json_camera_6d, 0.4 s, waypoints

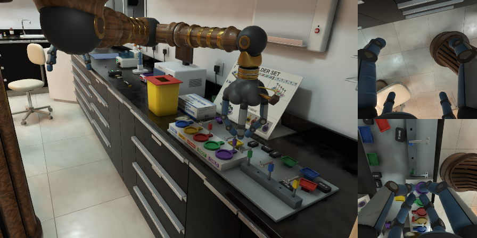R 201 40 834, -1 91 41, -96 -12 25, 21, tips 0 -20 179, 21 0 179, 0 20 179, -20 0 179. L -494 -253 1178, -4 92 39, 89 20 -40, 195, tips 0 110 179, 110 0 179, 0 -110 179, -110 0 179. Base. Camera 506, 4 -92 -39
{"right": {"position": [0.201, 0.040, 0.834], "rotation": [-0.277, 0.391, -0.877, -0.961, -0.119, 0.251], "gripper": 0.021, "thumb": [0.000, -0.020, 0.179], "index": [0.021, 0.000, 0.179], "middle": [0.000, 0.020, 0.179], "ring": [-0.020, 0.000, 0.179]}, "left": {"position": [-0.494, -0.253, 1.178], "rotation": [0.445, -0.332, 0.831, 0.895, 0.202, -0.399], "gripper": 0.195, "thumb": [0.000, 0.110, 0.179], "index": [0.110, 0.000, 0.179], "middle": [0.000, -0.110, 0.179], "ring": [-0.110, 0.000, 0.179]}, "base": [0.000, 0.000, 0.000]}

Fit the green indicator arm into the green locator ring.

{"right": {"position": [0.211, 0.054, 0.818], "rotation": [-0.278, 0.388, -0.879, -0.961, -0.115, 0.253], "gripper": 0.022, "thumb": [0.000, -0.021, 0.178], "index": [0.020, -0.001, 0.178], "middle": [0.000, 0.021, 0.178], "ring": [-0.020, 0.000, 0.178]}, "left": {"position": [-0.494, -0.253, 1.179], "rotation": [0.445, -0.333, 0.831, 0.895, 0.203, -0.398], "gripper": 0.195, "thumb": [0.000, 0.110, 0.179], "index": [0.110, 0.000, 0.179], "middle": [0.000, -0.110, 0.179], "ring": [-0.110, 0.000, 0.179]}, "base": [0.001, 0.000, 0.000]}
